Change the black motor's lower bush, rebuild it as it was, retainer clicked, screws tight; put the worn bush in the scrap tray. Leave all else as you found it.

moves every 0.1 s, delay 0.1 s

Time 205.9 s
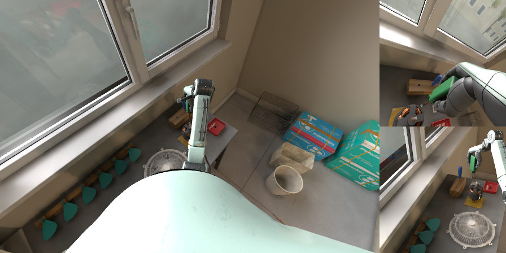C556 R497664397500600500473500596035t519529648i531583650m508584650r486552568e501653296 E492556

hold
R505489495500502500500
R512480487500504500500
R520483477500506500500
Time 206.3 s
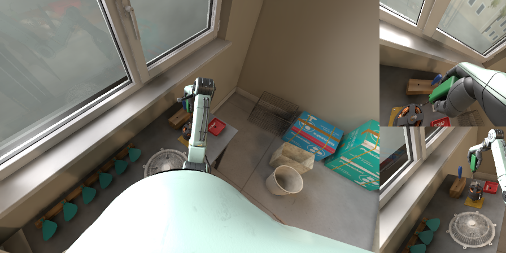C556 R499660394500600500476500597035t519529648i531583650m508584650r486552568e502653296 E492556

R525493468499509500500
R515498461499511500500
R500501459500512500500
R486505461500510500500
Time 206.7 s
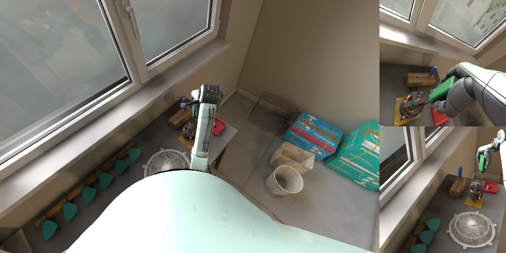C556 R505659378500600501491499600035t519529648i531583650m508584650r486552568e501659285 E492556

R479509467499508500500
R483514478499506500500
R491516490499503500500
R497510497
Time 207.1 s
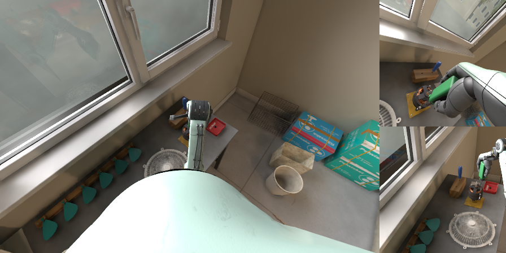C556 R499665369500600501501499600035t519529648i531583650m508584650r486552568e498663273 E492556

R499503499499500500500
R500499500
hold
hold
